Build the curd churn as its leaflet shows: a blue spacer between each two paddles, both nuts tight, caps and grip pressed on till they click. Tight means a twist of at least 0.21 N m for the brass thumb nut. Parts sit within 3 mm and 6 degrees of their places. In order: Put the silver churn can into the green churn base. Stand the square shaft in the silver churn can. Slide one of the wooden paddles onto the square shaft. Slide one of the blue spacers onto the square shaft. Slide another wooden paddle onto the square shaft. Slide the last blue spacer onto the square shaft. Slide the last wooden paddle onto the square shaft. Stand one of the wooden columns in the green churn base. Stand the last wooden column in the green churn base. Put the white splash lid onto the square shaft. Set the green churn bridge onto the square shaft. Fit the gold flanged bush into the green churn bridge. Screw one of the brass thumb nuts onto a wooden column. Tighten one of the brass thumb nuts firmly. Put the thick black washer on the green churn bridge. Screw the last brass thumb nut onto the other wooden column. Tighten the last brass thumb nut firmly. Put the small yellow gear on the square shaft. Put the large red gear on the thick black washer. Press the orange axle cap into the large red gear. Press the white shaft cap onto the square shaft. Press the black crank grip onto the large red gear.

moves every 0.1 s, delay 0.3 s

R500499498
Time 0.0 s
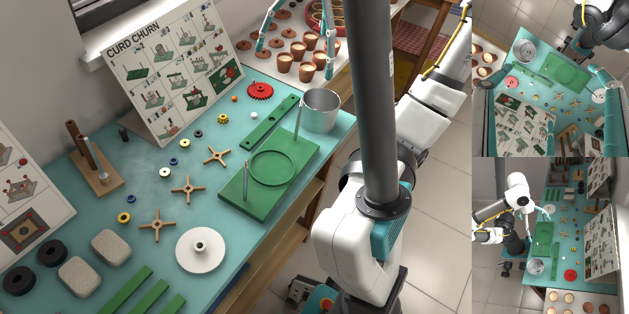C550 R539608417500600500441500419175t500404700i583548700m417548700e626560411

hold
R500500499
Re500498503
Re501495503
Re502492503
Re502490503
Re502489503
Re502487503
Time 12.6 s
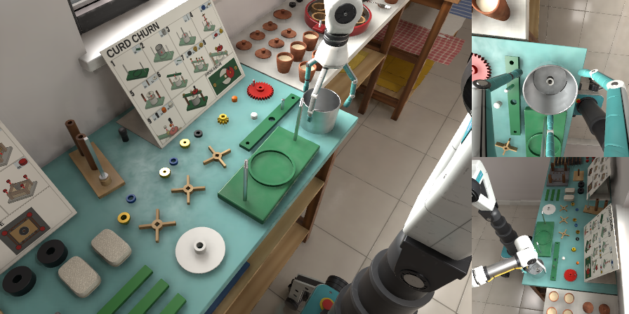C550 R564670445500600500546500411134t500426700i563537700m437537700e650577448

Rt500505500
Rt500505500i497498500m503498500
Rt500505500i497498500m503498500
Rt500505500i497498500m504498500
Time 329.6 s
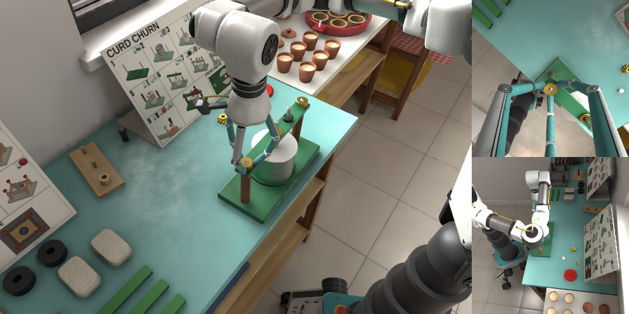C550 R508647370500600500537500593026t500481700i517510700m484509700e550585446

R501498499500510500500m534481483
R501498499500519500500
R501498499500529500500e503498502
R500498499500535500500
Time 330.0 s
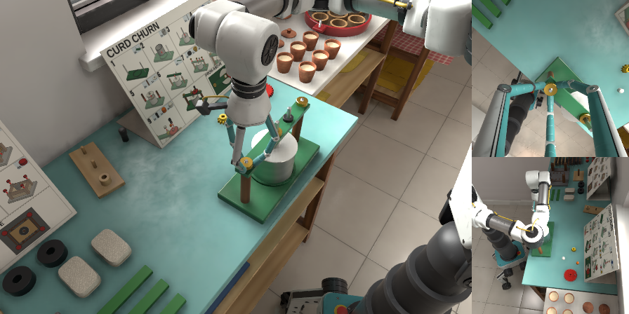C550 R508647370500600500538500592023t500482698i516510699m485509699e550585446

R500498499500539501500i464482483m532479484
R500498499500540501500
R501498499500541501500
R501498499500542500500
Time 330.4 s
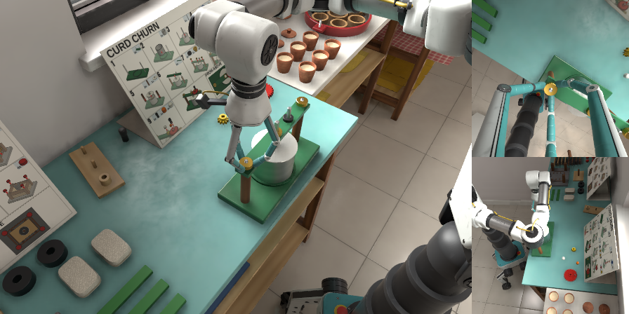C550 R508647370501600500564499577023t500482698i517508699m486510699e550585446

R501498499500537500500
R501498499501531500500
R501498499501526500500t500524491i464483484m532478484
R501498499500524500500
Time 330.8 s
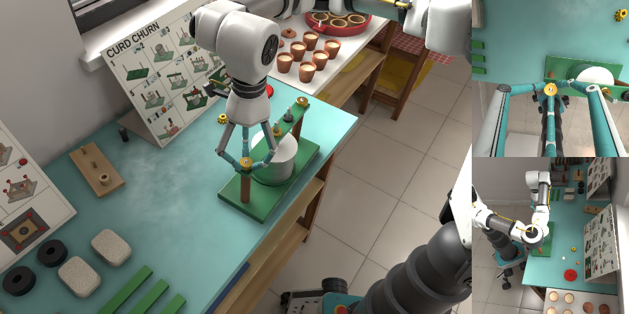C550 R508647370500600500591500541023t500482698i516509699m486510699e551586446

R501498499500523500500
R501498499500522500500
R501498499500522500500
R501498499500522501500
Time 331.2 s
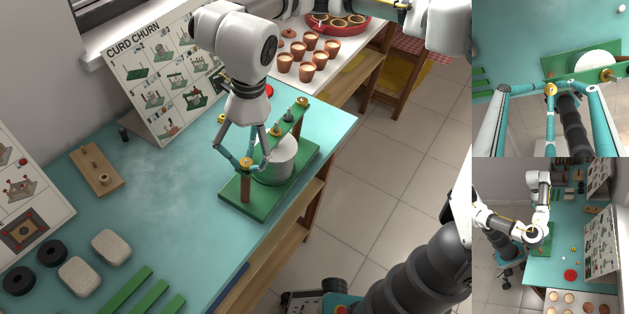C550 R508647370500600500599500513023t500482698i516509699m485509699e551587446

R501498499500522501500
R501498499501522501500
R501498499501522500500
R501498499500522500500
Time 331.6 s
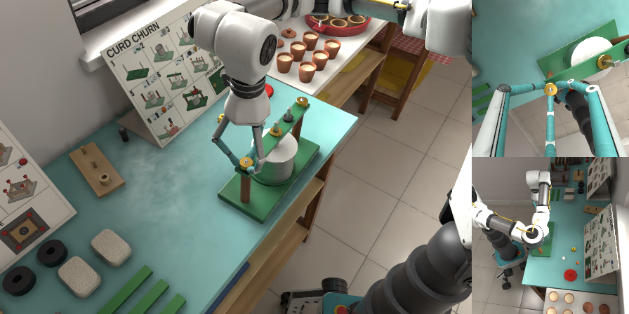C550 R508647370500600500599500489023t500482698i516509699m485509699e551588446

R501498499500522500500
R501498499500522500500
R501498499500523500500e502498502
R501498499500523500500
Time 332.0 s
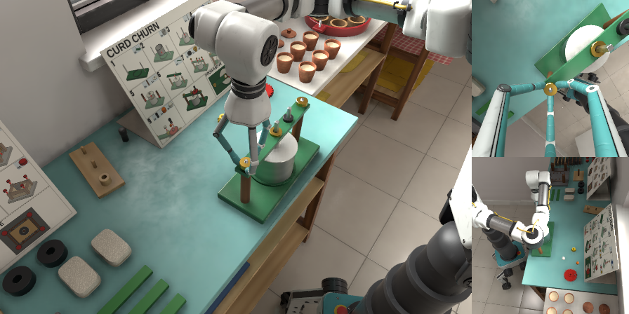C550 R508647370500600500594500465023t500482698i516509699m485509699e551588446

R502498499500523500500
R502498499500521500500
R502498499501518500500i464484483
R502498499501513500500
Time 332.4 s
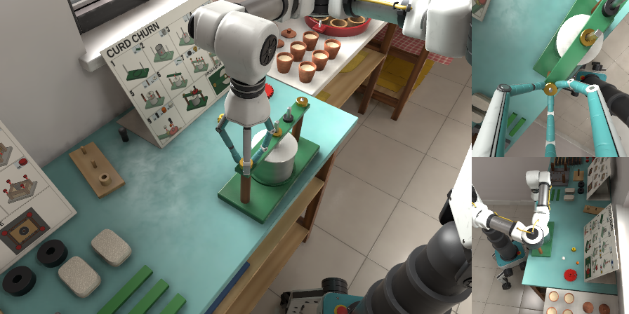C550 R508647370500600500584500446023t500482698i516509699m486509699e551588446

R502498499501510501500
R502498499500508501500
R502498499500508500500i463486483m531476483
R501498499500508500500
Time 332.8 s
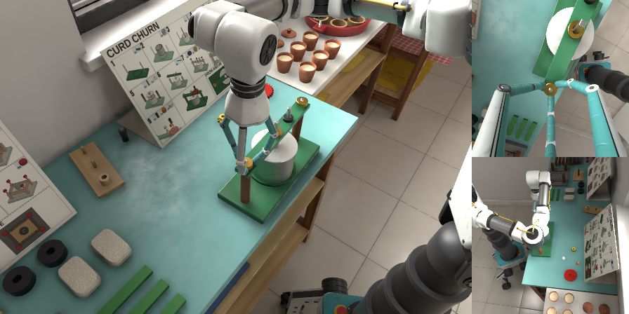C550 R508647370501600501570500429023t500482698i516508699m486510699e550589446

R501498499500508500500
R501498499500507500500
R502498499500507500500
R502498499500508500500i462487483m531475483
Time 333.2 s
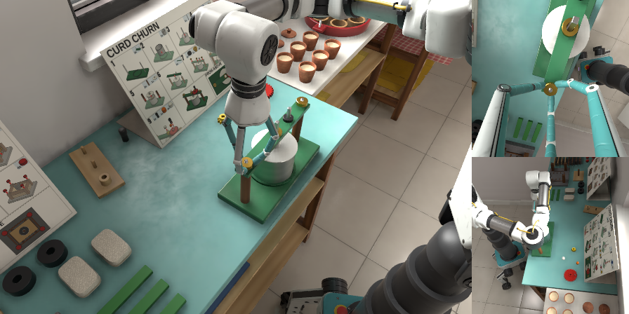C550 R508647370500600500565500424023t500483698i516508699m486510699e551589446

R502498498500508500500
R501498498500508500500
R501498498501508500500
R501499499500499500500i462488483m530474483
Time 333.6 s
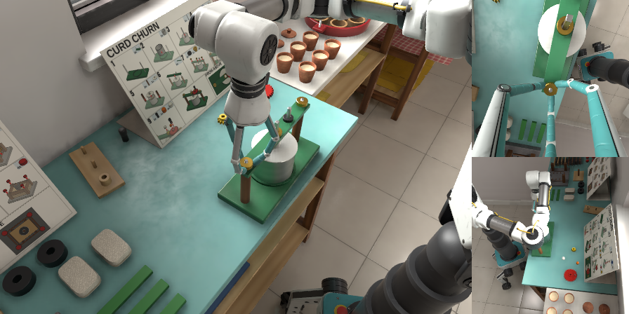C550 R508647370500600500558500418023t500482698i516508699m486510699e551589446

hold
hold
Ri461489483m530474483
hold
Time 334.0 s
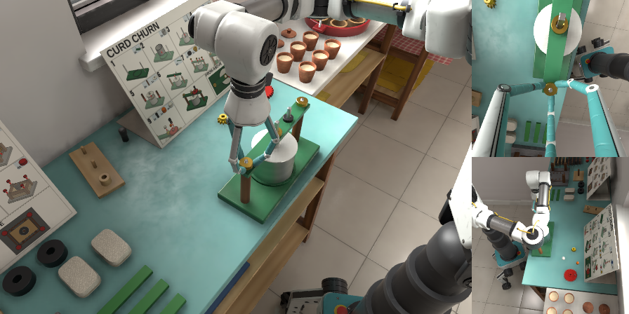C550 R508647370500600500554500416023t500483698i516508699m486510699e551589446

R501498498500501500500
R501498499500505500500
R501498499500510500500
R501499499500514500500
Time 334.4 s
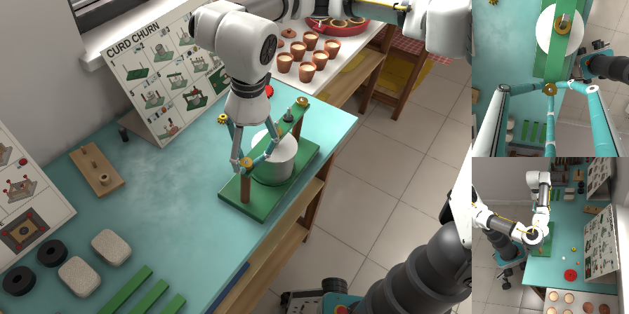C550 R508647370500600500556500417023t500483698i515510699m485510699e551589446

R501499498501516500500i463486483m530474483
R501499498501517500500
R501498498501516500500
R501498499500512501500
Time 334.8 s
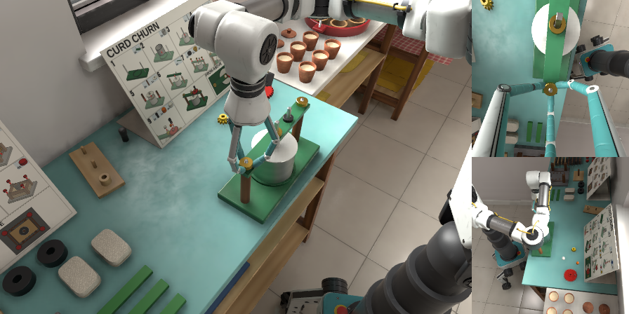C550 R508647370500600500546500411023t500482698i515510699m485510699e551590446

hold
hold
Ri462488483m529472483
hold
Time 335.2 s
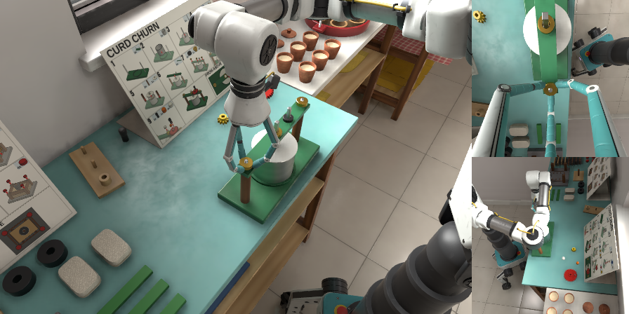C550 R508647370500600500535500406023t500482698i516509699m486510699e551590445

hold
Rt500512496i480494493m515485493
Rt500499500i500500501m501500500
Ri501500500m499500500
R501499499t500499500i501501500m498500500
Rt500499500i501502499m498500500
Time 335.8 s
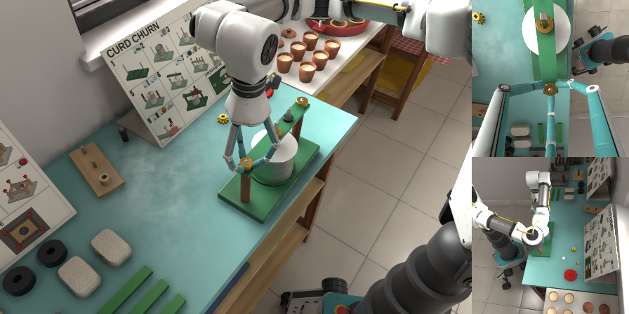C550 R508647370500600500533500406024t500482698i516509699m486511699e551590446

Rt500498500m498501500
Rt500497500i502502500m498501500
Ri503502500m496501500
Rt500498501
Rt500498501m497500500
hold
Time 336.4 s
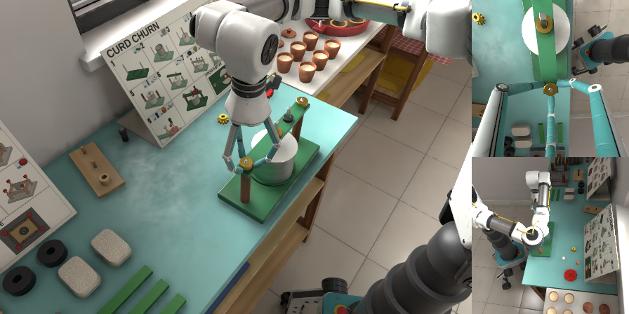C550 R508647370500600500533500405034t500477698i520512699m481513700e551590446

hold
R501488499
R501478500
R499473506500497500500
R498476516500494500500
R495488532500489499500
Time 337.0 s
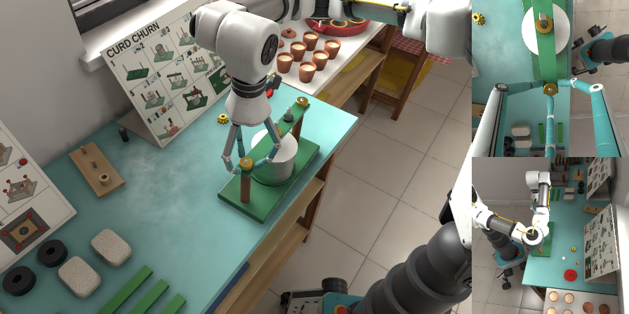C550 R508646370500600500533500405037t500475699i522512699m478513700e551590446

R492501546500484500500
R490514555500481500500
R489524560500481500500m501499500
R489530562501481500500i499500500
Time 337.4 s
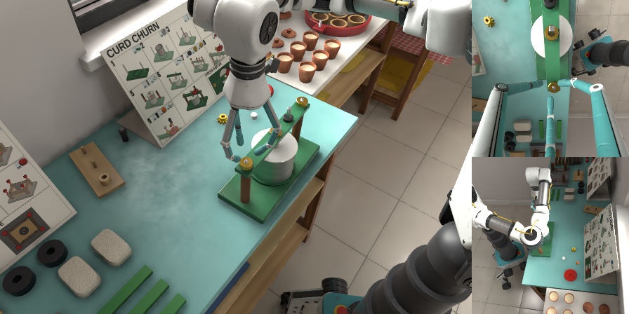C550 R507639377500600500540500408037t500475699i522513699m478513700e555586450

R489532562501481500500
R489533562501481501500
R489533562501481501500t500501500i499499500
R489534562500481501500t500504499i496497499m506497498
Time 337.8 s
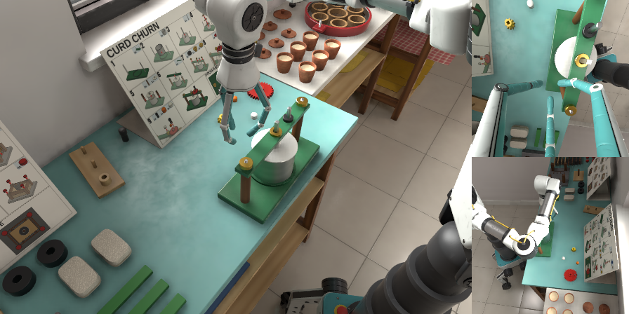C550 R503647396501600499558499418036t500475699i521513699m479512700e568586456

R489534562500481501500t500501500i500500501m500499500
R489534562501481501500m499501500
R489534562501481501500i502501501
R489534561501480501500e508502502
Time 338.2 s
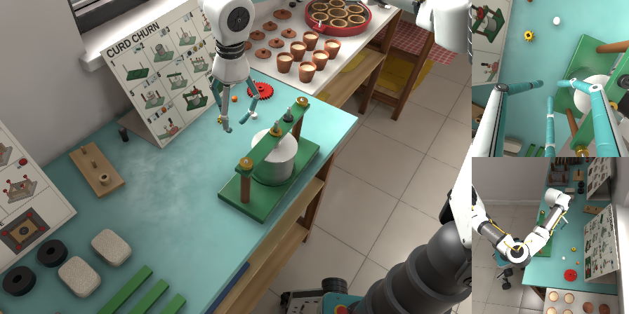C550 R499658415501600499573499432030t500478699i519511699m482510699e577586460

R490535558501481501500e505503501
R492532546501484501500
R494528533501488501500
R497518518
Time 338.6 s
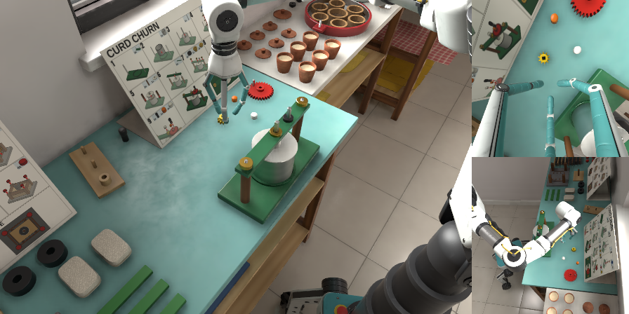C550 R495669435501600499586499449034t500477699i521512700m480512699e580587461

R499509508
hold
R501500500
hold
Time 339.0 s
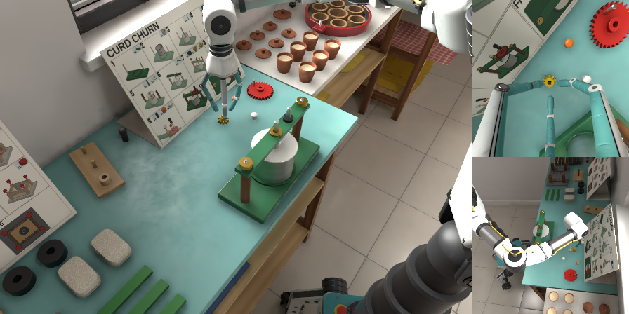C550 R493677446500600500592500460034t500477699i521512700m480512699e580588460

hold
R500504498
R499510498500499500500
R499513498
R499512498
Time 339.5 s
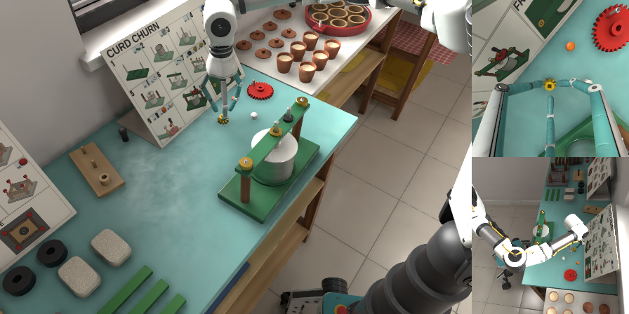C550 R493679447500600500592500461034t500477699i521512700m480512699e580588460

R501508499
hold
hold
Rt500502500i497498499m501499500
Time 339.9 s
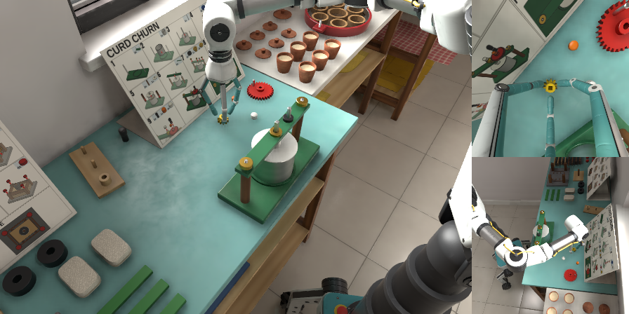C550 R492683446500600500592500462034t500477699i521512700m480512699e579590460

Rt500504500i495497499m503498500
Rt500504500i495497500
Rt500504500i496498500m503498500
Rt500504500i496498500m503498500
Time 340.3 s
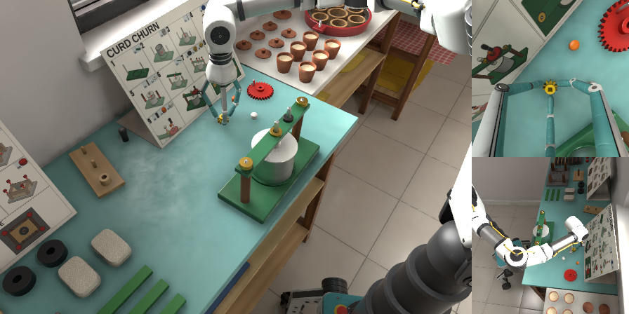C550 R493683447500600500592500462034t500477699i520511700m480512699e579590460

Rt500504500i496498500m503498500
Rt500504500i496498500m503498500
Rt500502499i497498499m503498499
Rt500506498i492495497m509495497
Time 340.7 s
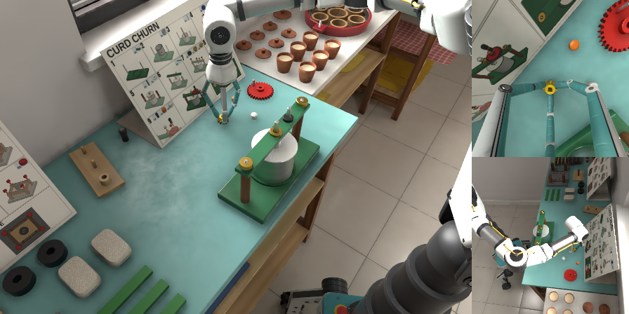C550 R493683447500600500592500462022t500483699i514508699m484509699e579590460

Rt500510496i487492494m514492495
Rt500511496i486492494
hold
hold
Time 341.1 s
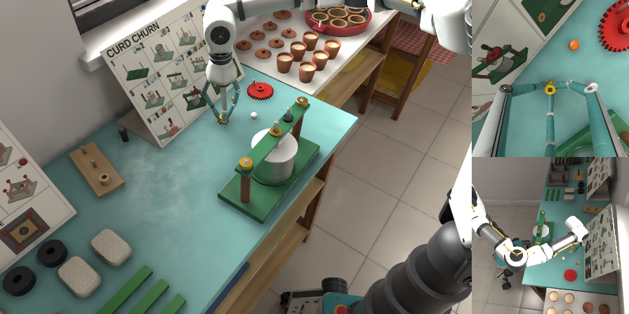C550 R493683447500600500592500462021t500484699i513508700m484509700e579590460

R503488494500502500500
R507477488500504500500
R513464476500509500500
R520457465500513500500
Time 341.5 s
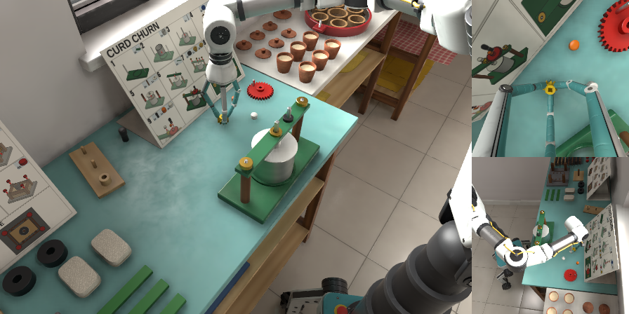C550 R493683446500600500592500462021t500484699i513508699m484510700e579590460

R523452457500516500500
R526451453500517500500
R528452451500517499500
R528452450500517499500
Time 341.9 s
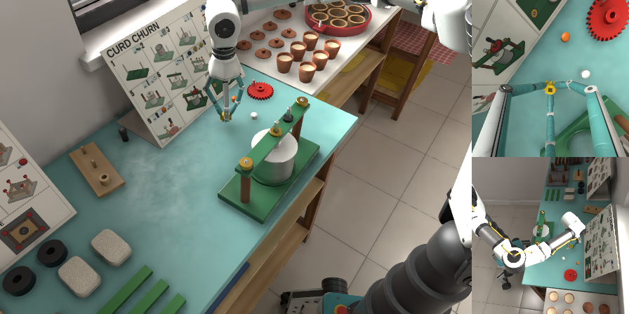C550 R497673439499600500588501453021t500484699i513508700m484510700e583586462

R528452450500517499500
R528451451500518499500
R528450452499518499500
R527450452499518499500e493489500
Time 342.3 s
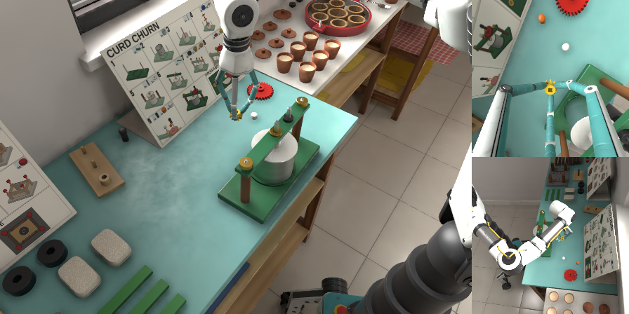C550 R505658424499600501578501437021t500484699i513508700m484510700e585582463

R527452451499518499500
R527457452500518499500
R525468457500516499500
R521480464500512500500
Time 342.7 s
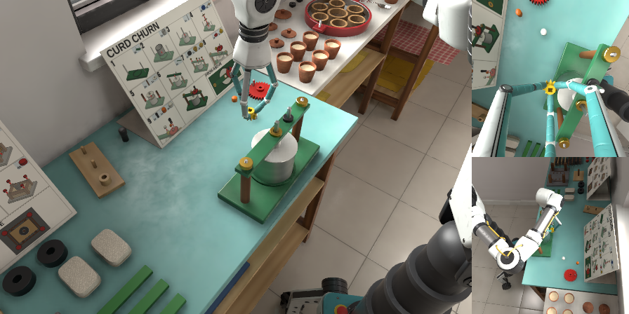C550 R512645411499600500566501425021t500484699i513508700m484510700e584580463

R515490476
hold
hold
R501499497500501499500
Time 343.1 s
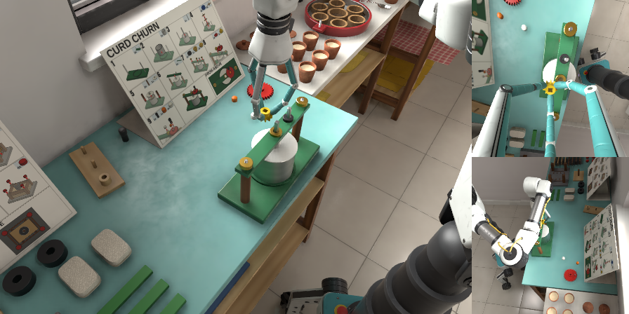C550 R520633396499600500550501414021t500484699i514508700m484510700e577579461

R501499498
hold
hold
hold
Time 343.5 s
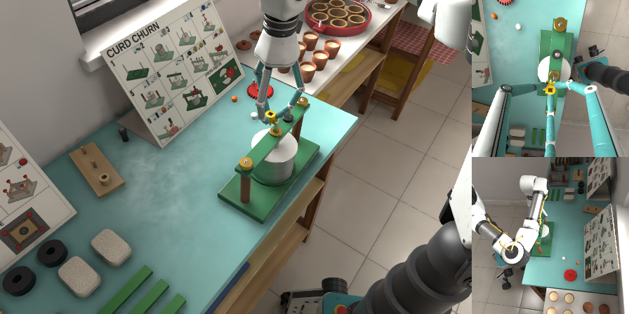C550 R522633394500600500549500413021t500484699i514508700m484510700e576579461

R503499500
R505499500
R507500501
R507500502
R507500502
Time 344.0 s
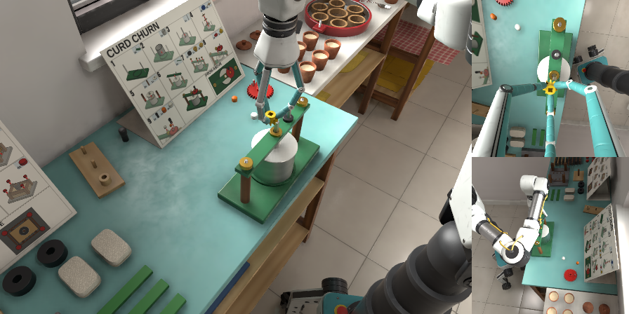C550 R522633394500600500548500412021t500484699i514508700m484510700e576579461

R508500502
R508500501499500500500
R508500501
R506502501
